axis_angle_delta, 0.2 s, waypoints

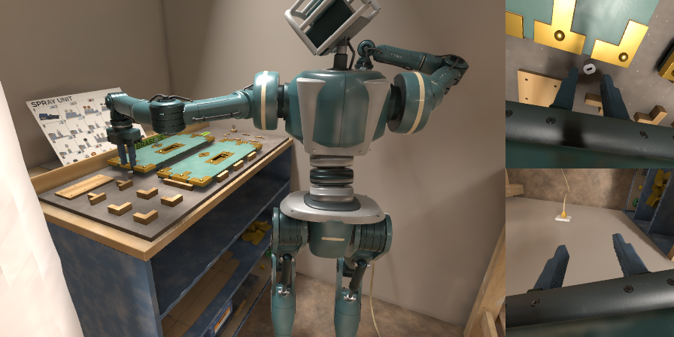R 359 -139 228, 0 0 -100, 0 100 0, 60. L 12 692 76, -1 0 -100, -29 -96 0, 31. Base. Camera -906 136 461, 91 12 -39, 12 -99 -1

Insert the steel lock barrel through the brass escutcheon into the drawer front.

right position: 0.0 0.0 0.0
left position: 0.0 0.0 -2.0
base: 0.0 0.0 0.0
